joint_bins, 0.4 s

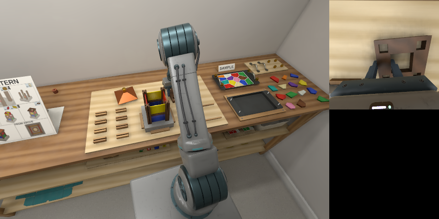R joints 1 43 -14 95 14 44 -23, 601 -102 28, 0 0 -100, 3 -100 0, 36. Torso joints 527. Camera -4 128 682, 59 -18 -78, -29 -96 0

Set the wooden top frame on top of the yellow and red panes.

123 100 121 119 119 164 135 58 128
